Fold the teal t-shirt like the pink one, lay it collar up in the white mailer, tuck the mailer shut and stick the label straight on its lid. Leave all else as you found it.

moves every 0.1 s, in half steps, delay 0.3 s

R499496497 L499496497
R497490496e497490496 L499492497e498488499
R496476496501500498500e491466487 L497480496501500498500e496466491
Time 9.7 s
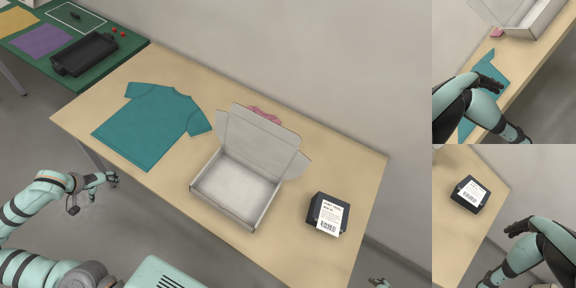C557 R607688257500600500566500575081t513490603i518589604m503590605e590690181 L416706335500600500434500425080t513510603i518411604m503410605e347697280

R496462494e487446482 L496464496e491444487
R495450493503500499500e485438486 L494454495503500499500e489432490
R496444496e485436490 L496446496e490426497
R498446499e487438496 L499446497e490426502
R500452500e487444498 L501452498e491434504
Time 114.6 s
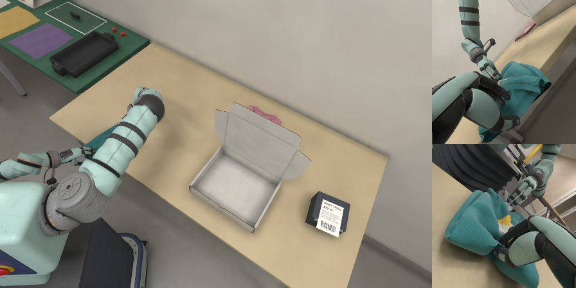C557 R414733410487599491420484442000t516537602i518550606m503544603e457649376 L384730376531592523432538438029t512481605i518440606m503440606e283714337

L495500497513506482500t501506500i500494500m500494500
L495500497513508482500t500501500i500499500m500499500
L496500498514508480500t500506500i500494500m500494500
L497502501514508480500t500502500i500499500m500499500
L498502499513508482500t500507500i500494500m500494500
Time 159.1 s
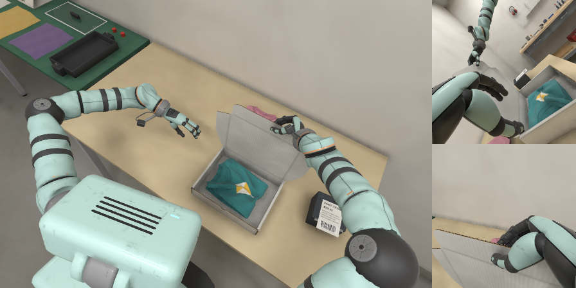C557 R554656369438567540555500584008t513530603i518549604m503552604e565598264 L486687380546587480421550535049t512492605i518430605m503429605e389641361

Rt499499501i500500501m500498500
Rt499494502i500504501
Rm500497501
Ri500502500
Rm500495500
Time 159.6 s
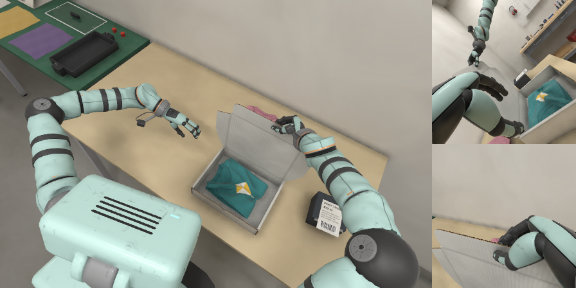C557 R554656369438567540555500584001t513534603i518547605m503548604e565598264 L486687380546587480421550535049t512492605i518430605m503429605e389641361

Rt500502500m501500500
Rt501508498i500496499m500499499
Rt501513496i500493497m500498498
Rt501514495i499491497m500496498
Rt501511496
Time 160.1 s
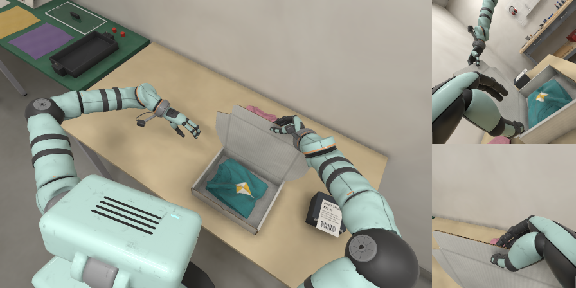C557 R554656369438567540555500584006t512528605i518550605m503544605e565598264 L486687380546587480421550535049t512492605i518430605m503429605e389641361

Rt501509497i500496499m501495498
hold
Rt501510496i500496498m500494497
R500498496503500499500
R498498495506500496500
R497498492513500493500
R496500489516500490500
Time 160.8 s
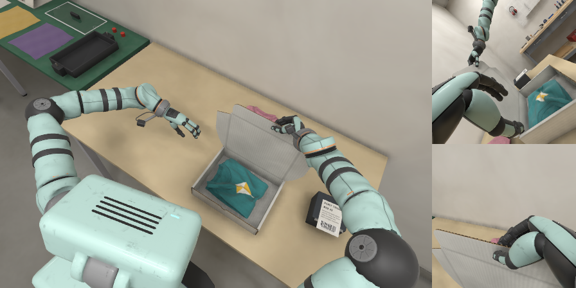C557 R554656369438567540555500584000t513534604i518545604m504545605e565598264 L486687380546587480421550535049t512492605i518430605m503429605e389641361

R495500487519500489500
R493500487520498487500e555556478
R493502487522498487500e560572478
R495504487523500485500e555576480
R495504487525500486500t500508497i500494498m501495498
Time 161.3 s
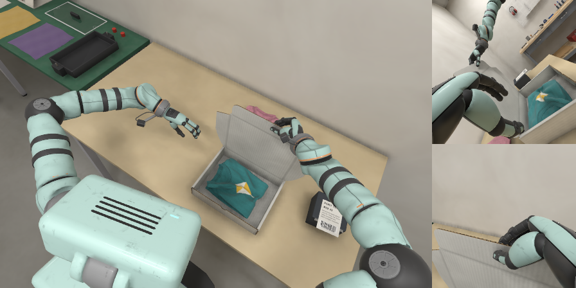C557 R553656368443566548554486583000t513534603i517546604m503545605e573604259 L486687380546587480421550535049t512492605i518430605m503429605e389641361

R494504486528500485500
R494506486529500483500
R493508487529498483500
R493510487529498483500t498508497i499491497m500496498e523588494
R493512487529500483500e521598495
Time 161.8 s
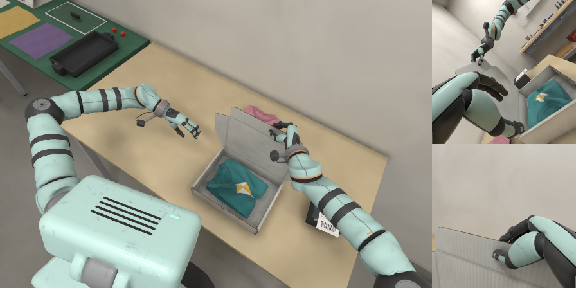C557 R551656366453562563550460577000t514535603i518547604m504544604e587623253 L485687380546587480421550535049t512492605i518430605m503429605e389641361

R494514490530500484500t497506498i499490496e513596495
R496516491529498483500e506588496
R496516491529500483500t495504499e502580496 L501496498
R494518490528500485500e499586497
R496520494526500484500t493503499i500490496e495588497
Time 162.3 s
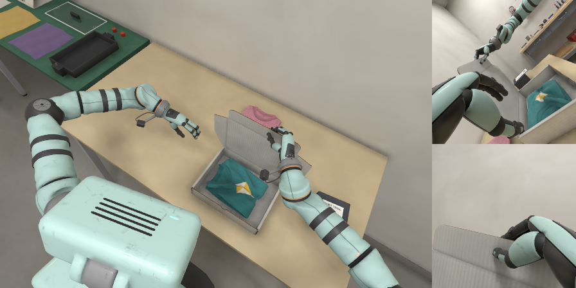C557 R550658363462550578540433562000t516537602i517549605m504544604e593645250 L485687380546587480421550535049t512492605i518430605m503429605e389642361

R497522496525500486500e489582499
R499522497522500487500t497507497i500489497m500497499e484582496
R498522499522500487500e479582496
R498522499520500487500e479574498
R498520499516500490500e480564499
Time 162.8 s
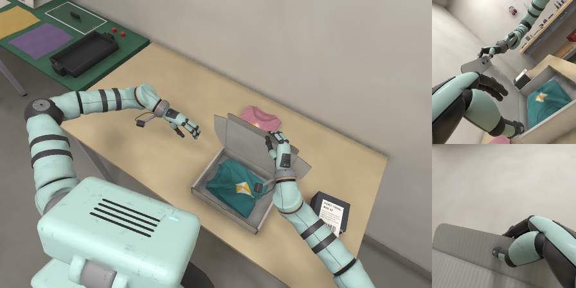C557 R549659361469534589528414543000t517537603i518552605m504544604e592664248 L485687380546587480421550535049t512492605i518430605m503429605e389642362

R499516502515500492500e479556501
R499514502t496503499i498488496m500495497
R499510502503500499500
hold
hold
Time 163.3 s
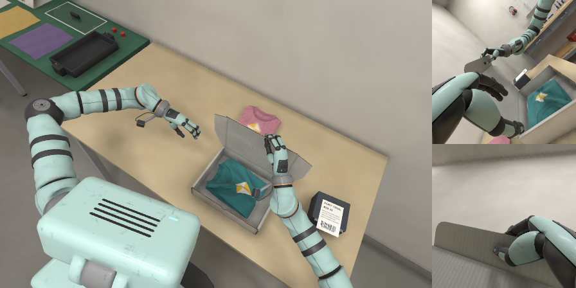C557 R548662360472522594517405527000t518540601i519552606m503545606e588680247 L485687380546587480421550535049t512492605i518430605m503429605e389642362

hold
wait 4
R500510500t497502499i500491498
R500512500t499501499i500497499m500498499
R500514500t500499500i499500500m500501500
R498514499i499499500
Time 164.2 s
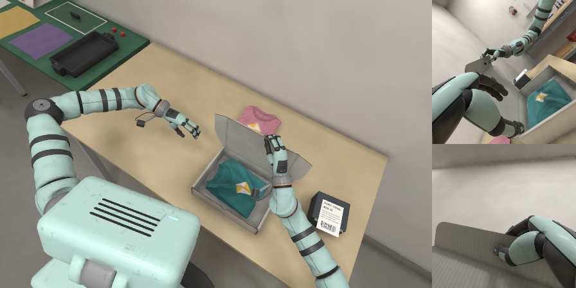C557 R548662360473520594517405525000t517540602i518552606m503546605e587682247 L485687380546587480421550535049t512492605i518430605m503429605e389642362

R498510499t500498501i500499500
R498510499
R498512499t500496500i500500499m500501499
R498512499t499496501i499498499m500503499
R498512499t498489501i499503498m500509498
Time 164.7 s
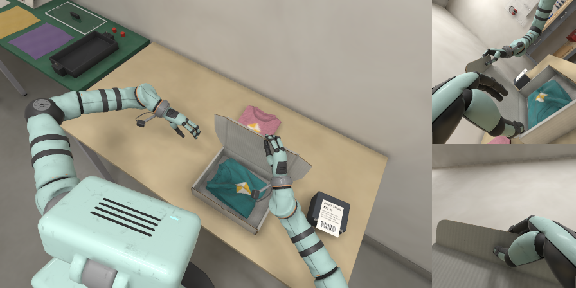C557 R548663360473521594517405526001t517539602i518557607m502549606e587683247 L485687380546587480421550535049t512492605i518430605m503429605e389642361

R498512499t497492502i499498499m501505499
R498510499t497487502i499503499m501509499
R498510499t497488501i499503499m502507499
Rt498490501i499503499m501506499
R498506499m501503500
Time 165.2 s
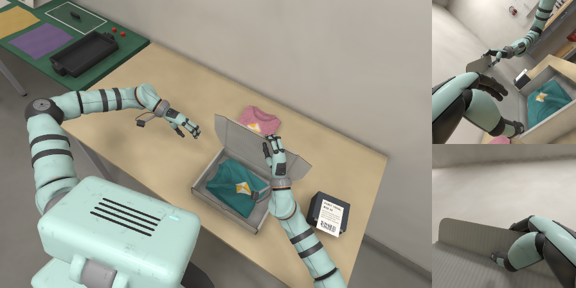C557 R548665360473521594516405526017t515530603i518561605m503558605e587683246 L485687380546587480421550535049t512492605i518430605m503429605e389642361

hold
Ri500498500m500498501
Rt500497500i500497501m500498501
R500502500496498504500i500496501m499497501
R500500500492498507500t500496500i500498501m499499500
R500498500488500510500
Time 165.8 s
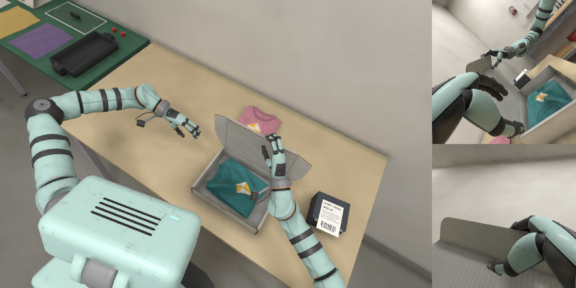C557 R548665360473521594516405526035t513519605i517566604m504566605e587684246 L486687380546587480421550535049t512492605i518430605m503429605e389641361

R498496499486500511500t500496500i499500500m499502500
R498494499485500513500i499500500
R500494500483500512500t500497500i500501500m500502500
R501492498481498511500t500497500i500502500m500503500
R499490497480498513500t500497500
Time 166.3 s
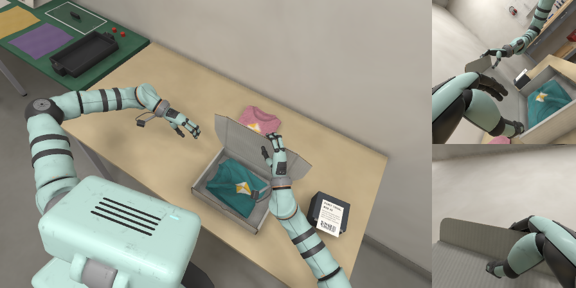C557 R548664360471527592522408534039t513514605i518566605m504566605e589679246 L486687380546587480421550535049t512492605i518430605m503429605e389641361

R499486497482500513500t500496500i500503500m500504500
R502484496483500512500i500503500m500504500
R499484497484500510500m500501500
R499484497487500509500i500501500
R501486498487500507500
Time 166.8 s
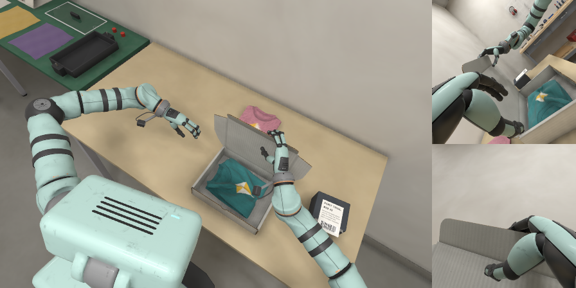C557 R548663360467539586532419549047t513510605i517569605m503570605e592668247 L486687380546587480421550535049t512492605i518430605m503429605e389641361

R504488497490500506500m500499500
R502492496494500504500
hold
hold
hold
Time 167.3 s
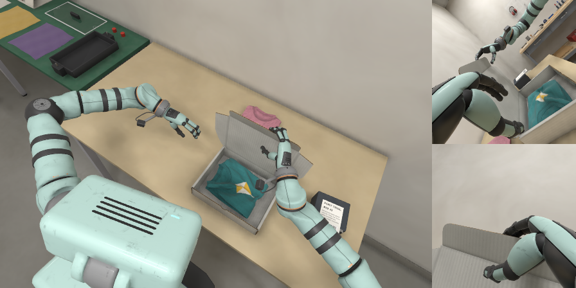C557 R548660360463547581538429559050t513508605i517571605m503571605e593658247 L486687380546587480421550535049t512492605i518430605m503429605e389641361

hold
R501494498496500503500t500503500i500497500m500497500e500484504
R502492501492500507500t500505500m500498500
R502490501489500508500t501515498i500490499m500495499
R502490501490500506500t500503500i500496500m500496500
R502492501490500506500t500502500i500496500m500495500
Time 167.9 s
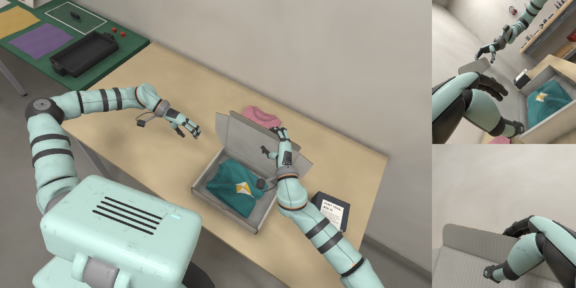C557 R549659360463548580539430560050t513508605i517571605m503570605e593655247 L486687380546587480421550535049t512492605i518430605m503429605e389641361

R502492501488500505500t500503500i500496500m500498500
R502490501488500505500t501516497i500489498m500496499
R502492501490500506500t500501500i500498500m500498500
R502492501490500506500t500500501i500498501m500496501
R504492502490500506500t499498502i500498501m500496501
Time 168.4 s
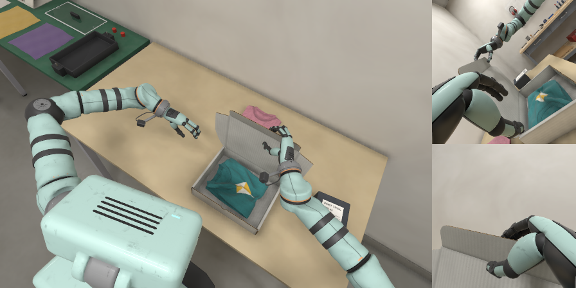C557 R549658361460552575543439566036t513516604i517564605m503565605e593648248 L486687380546587480421550535049t512492605i518430605m503429605e389642361

R504494502490500506500m500495500
R502492501490500506500t500505500i500494500m500494500
R502492501494500504500m500495500
R504494502t500506498i500496499m500499499
R504496502t501516495i500490497m500496498
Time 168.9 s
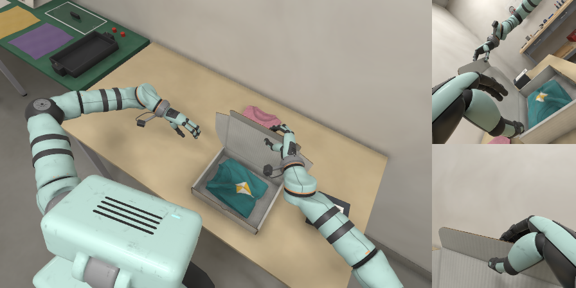C557 R550657362456557569547449572024t513522605i517557606m503559605e592641249 L486687380546587480421550535049t512492605i518430605m503429605e389642361

R502494501t502520493i500488495m500494497
R502494501t503524489i499484493m500492497
R503494499t503521489i499485493m500492498
R501494498e501514503
Rt503519490i500483492m500496499e504542506
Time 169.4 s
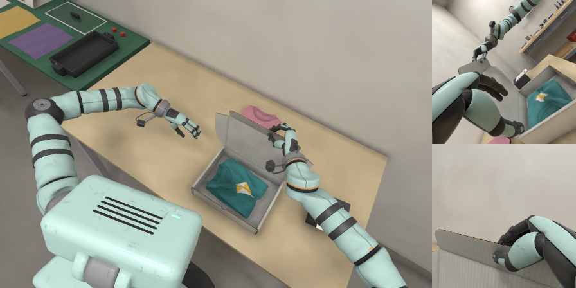C557 R550656363455559567548452574002t513535602i518548604m503552604e592638250 L486687380546587480421550535049t512492605i518430605m503429605e389642361

Rt503520489i500482491m501495498e504558506
Rt502519490i500482492e501562507
Re498560508
Rt502521489i498482492m500495498e498544508
R501496498t502522488i499481491m500494498
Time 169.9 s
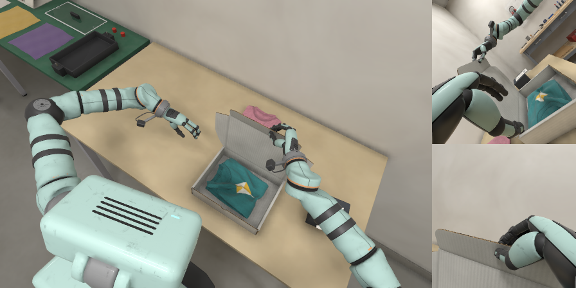C557 R551656363455559567548452574000t514538601i518548604m503547603e593646250 L486687380546587480421550535049t512492605i518430605m503429605e389641361

hold
R499496497t503523487i499480490m500493497
R498498495504500497500
R497498492507500495500
R496500491510500494500
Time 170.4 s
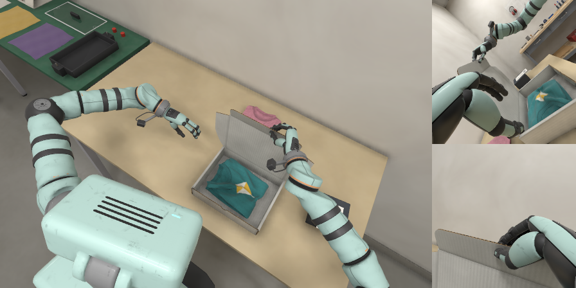C557 R551656364455559567548452574000t514538602i517547604m504547603e592654251 L486687380546587480421550535049t512492605i518430605m503429605e389641361

R496502491513500493500
R496500491515498492500
R494502490516498490500
R494502490516500490500
R494502490516500490500
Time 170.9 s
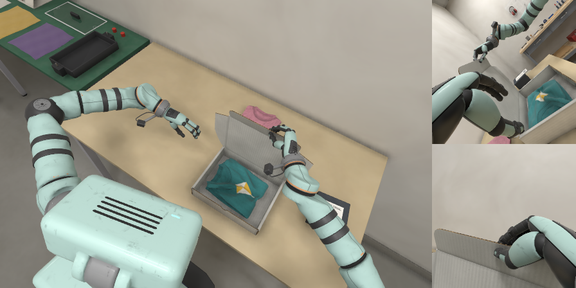C557 R550656362458556571546445570000t514538602i518547605m504546603e592659250 L486687380546587480421550535049t512492605i518430605m503429605e389641361

R494506490519500489500t501522488i498479489
R496508491520500487500
R496508491520500487500
R496510491520500487500
R496512491520500487500
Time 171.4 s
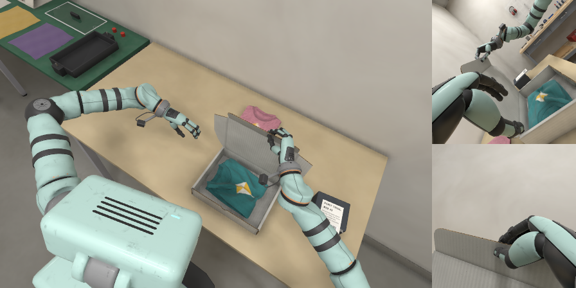C557 R549657360463548580539430560000t515538602i518548605m504546603e591670248 L486687380546587480421550535049t512492605i518430605m503429605e389641361

R496514494521500486500
R496514496522500487500
R496514496521500488500t499520489i498477488m500493496
R497516496520500487500
R497516496520500487500
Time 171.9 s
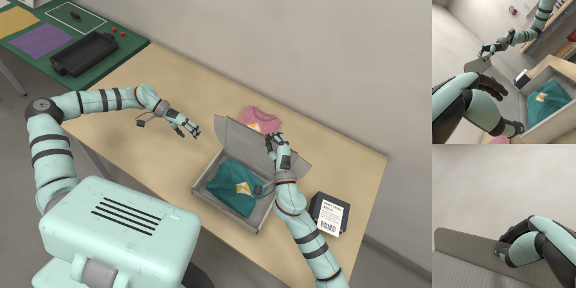C557 R548659358468536588529416545000t515539601i518549605m504546603e586685246 L485687380546587480421550535049t512492605i518430605m503429605e389642361

R497518496520500487500t499518490
R498518499518500487500
R500518500517500488500
R500518500516500490500
R499516502516500490500
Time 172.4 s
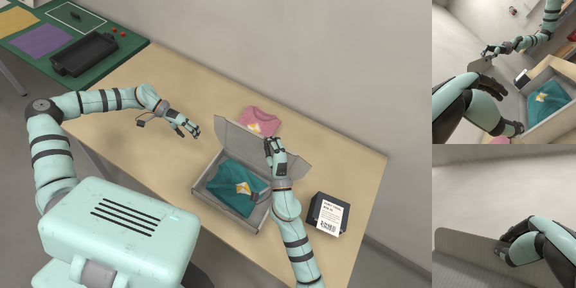C557 R547661357472521594518405527000t515540601i518550605m503547603e575702245 L485687380546587480421550535049t512492605i518430605m503429605e389642362

R500516500514500489500
R500514500513500491500t499517490i498476487m501491495e438534512
R500512500513500493500e441528515
R500512500510500494500
R500510500510500494500
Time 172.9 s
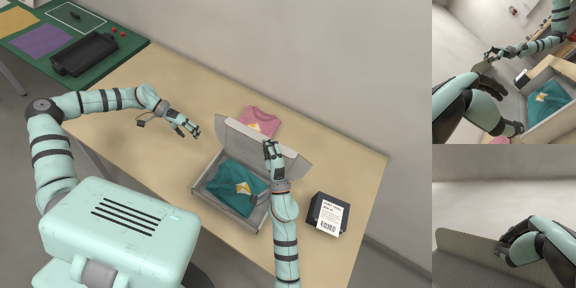C557 R547664357473509596507401511000t515540601i518550605m503548604e560714247 L486687380546587480421550535049t512492605i518430605m503429605e389642362

R500506500
Rt499519490i498478489
hold
hold
R500504500496500503500t499517492i499481491m500492496
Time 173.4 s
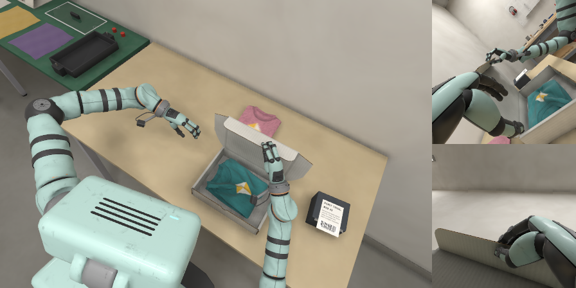C557 R547666356474501596502400502000t514539602i519548605m504548603e549719250 L486687380546587480421550535049t512492605i518430605m503429605e389642361

R501508498494500504500t499510496i500487495m500495498
R501512498492500503500t500504498i500496498m500498499
R500512500492500503500t500500499i499500500m501500500
R500512500493500505500t500499500i499501500
R500514500493500505500
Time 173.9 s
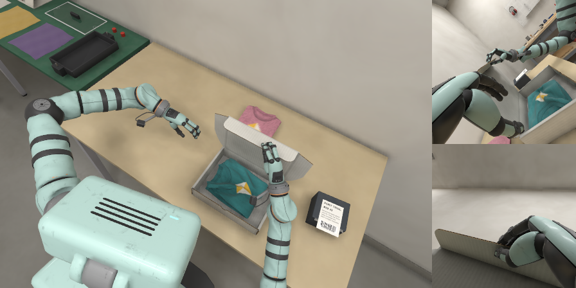C557 R546667356474503596503400504000t513538602i518548605m503549604e550719249 L485687380546587480421550535049t512492605i518430605m503429605e389642361

R498514499493500505500i500499499m500498498
R498514499491498504500t500497500i500501499m500499498
R499514502491498504500t500488501i500507499m500505499
R499514502493500505500t500492501i500503500m500499499
R500514500493500505500t500487502i500508500m500503500
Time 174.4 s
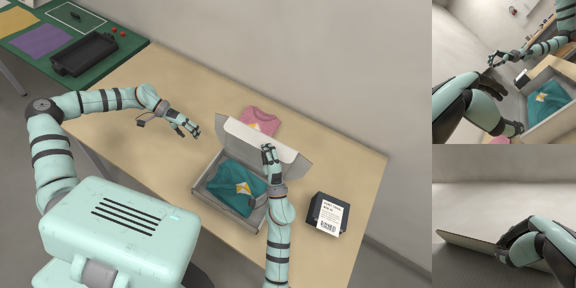C557 R547670356474508596507401510003t513537602i517551605m504554605e552719246 L486687380546587480421550535049t512492605i518430605m503429605e389642361

R500514500493500505500
R499516502491500504500t500489501i500509499m499504499
R499516502491498504500t500494500i500505499m499499498
R499514502493498505500t500492500i500507499m499500498
R501514503491500504500t500494500i500505500
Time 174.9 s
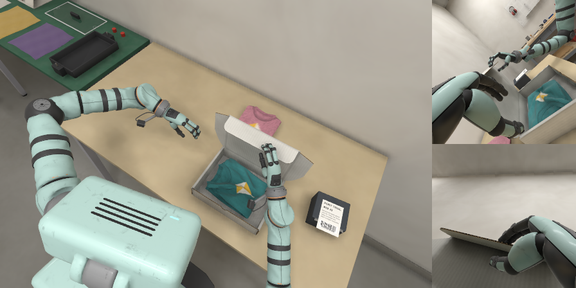C557 R547674356474513596512402517030t513523604i517563605m504567606e555719244 L486687380546587480421550535049t512492605i518430605m503429605e389642361

R501514503491500504500t500493500i500506500m500496499
R501512503493500505500m500493500
R501510503491500504500i500499501m500490500
R501508503491498504500i500495501m499487500
R501508503491498504500m499485500
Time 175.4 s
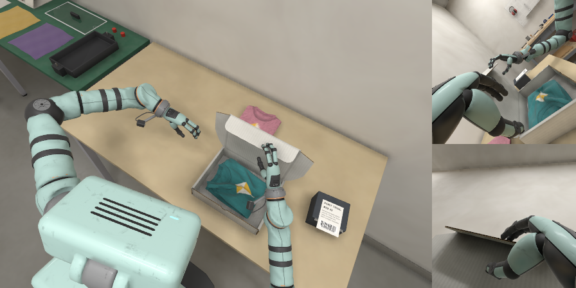C557 R547677356473518595515404523051t513513604i518573605m503579604e558717242 L485687380546587480421550535049t512492605i518430605m503429605e389642361

R502508505491500504500m500483499
R502506505490500506500m500482499
R501504503490500506500m500485498
R500502500493498505500
R501496498494498504500m500501500
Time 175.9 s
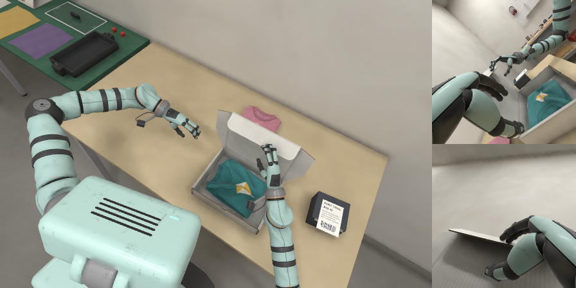C557 R547679357472523593519406529048t513511604i517569605m504573605e562715241 L486687380546587480421550535049t512492605i518430605m503429605e389642361

R501496498496500503500m500506502
Rm500507502
Rm500504501
R499498497
hold
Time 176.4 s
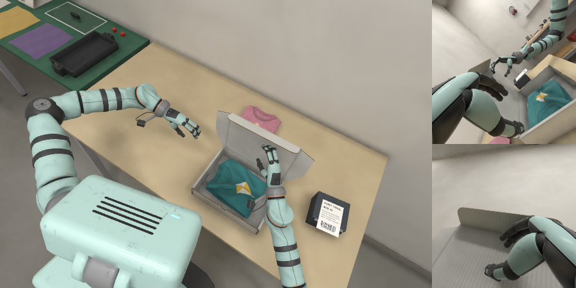C557 R547680358471527592522409534044t513511604i517569606m503565605e567711241 L486687380546587480421550535049t512492605i518430605m503429605e389641361

R501498494 L500496500497498501500t500499500i500501500
R503498486499500502500 L497494505488492501500t501493500i500505500m500503500
R504498478496500504500 L497494510482488500500t500499500i500501500m500501500
R509500473493498510500 L496494513479486498500t500491499i500506499m500504499
R513500469491496513500 L496492516476484499500t500501500i500499500m500501500
R518500464489496517500 L496492518474484498500t500502500i500499500
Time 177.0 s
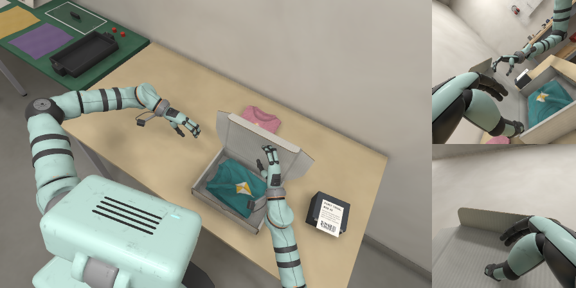C557 R548680357471527592523409534045t513511604i517569606m503568605e568711240 L485686381546586478420551530047t513490605i518431605m503430605e389642361

R525498463489496517500 L497492519474484498500
R531498460491496518500 L499492520473482500500
R537498458488496519500 L499492520471482499500
R541498458488496521500 L501492521471482499500
R548498457488496521500 L503490521471482499500
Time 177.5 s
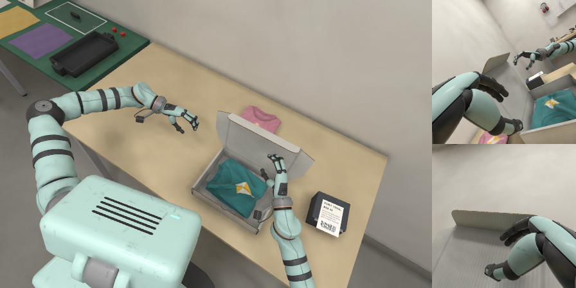C557 R552681348464531588533416543045t513511604i517569606m503568605e575705231 L484685386551579465417556505044t513489605i518432605m503432605e389644362

R552496459488494521500 L505490521470480498500
R554496462487496522500 L505492521470480498500
R557496466487496522500 L507492521470480498500
R559494471487496522500 L510492521470480498500
R561496477487496522500 L512494517469480500500
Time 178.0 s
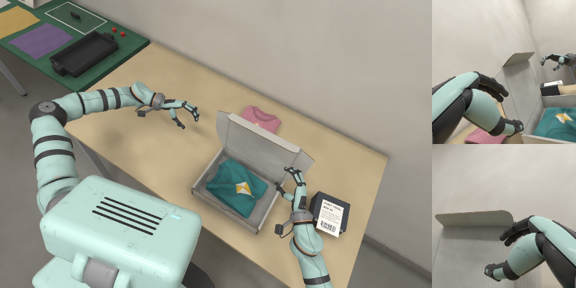C557 R564681337454533582546430554045t513511604i517569606m503568605e583695217 L485683392559566454419554475045t513489604i518432605m503432605e390645362

R557496484487496522500 L513494515469480500500
R554496491485494522500 L513494513470480498500
R551494496485494522500 L514494512471480499500
R547494501488496521500e515456514 L514494512471480499500
R541496507488498521500e513464520 L516496508471480499500
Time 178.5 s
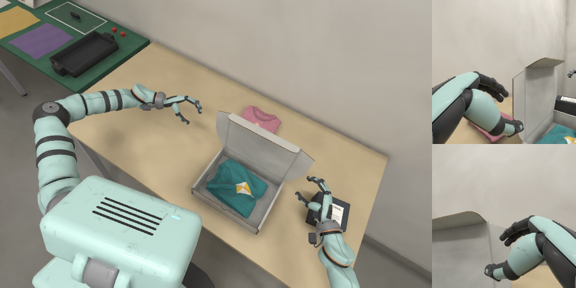C557 R580680330444532576558449564045t513511604i517569606m503568605e589680209 L489681398568551448427541445045t513489604i518432605m503432605e391647363

R535496511486496520500e513462527 L517498506471482499500
R528496516486496520500e513462533 L515496505474482498500
R523498521486498520500 L516496504474482498500
R516498521487498518500 L515498501476484499500
R510498521488496516500 L515500496476486499500
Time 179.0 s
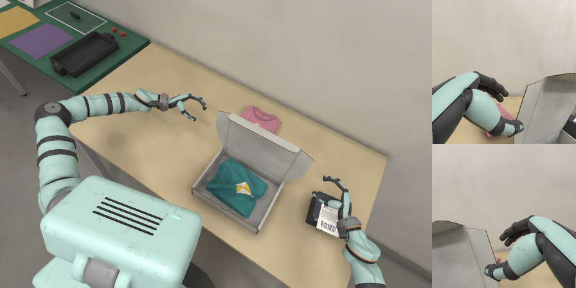C557 R592680331433529569562471573045t513511604i517569606m503568605e593667212 L494680401578536449440523424045t513489604i518432605m503432605e392647363

R505498522489496517500 L515498496478486500500
R500498522489498517500 L515498496485490499500
R496500521491498513500 L513498497489492499500
R494500517494498508500 L511498496
R492498516496500504500 L509498496
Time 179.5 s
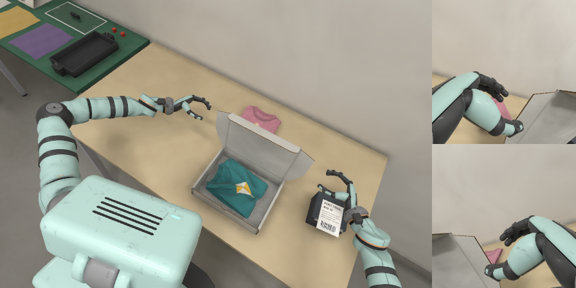C557 R596680337426523563563492577045t513511604i517569606m503568605e595660222 L499680402586524454452503412045t513489604i518432605m503432605e392648363

R489498513 L507498495
R488500510 L508500493
R487500509 L513500493
R484500510 L516502490
R479502514 L521502486
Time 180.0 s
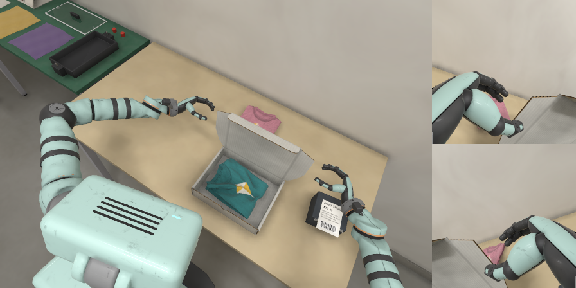C557 R595681342423521561562501578045t513511604i517569606m503568605e596658228 L502680402587521456455499411045t513489604i518432605m503432605e394649364

R476504517e499500520 L525502486
R474504516e499498520 L525504486
R477502515e499500520 L523504485
R480502513 L521502486
R485500508 L514500489
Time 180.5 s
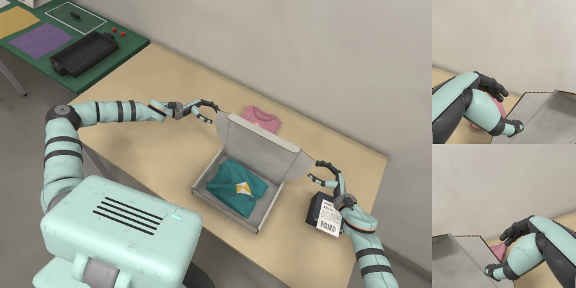C557 R590682346424521561562501578045t513511604i517569606m503568605e596659231 L508681399587521456455499411045t513489604i518432605m503432605e396652365

hold
R496496498
L499496497
hold
hold
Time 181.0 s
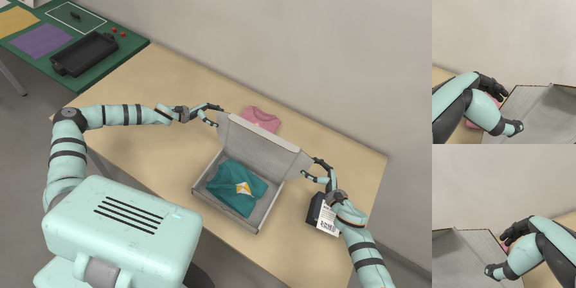C557 R586683350424521561563501578045t513511604i517569606m503568605e595659234 L512683397587521456455499411045t513489604i518432605m503432605e399656366

hold
hold
R496498498
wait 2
Rt500502500i500498500m500498500 Lt500498500i500502500m500502500
Rt500504500 Lt500495500i500503500
R499496497500502500500t501515498i500491499m500495499 L498496499500498500500t501484498i500510499m500505499
Rt500504500i500496500m500496500 Lt500496500i500504500m500505500
Rt500503500i500495500m500495500 L497498496500498500500t500498500i500504500m500505500
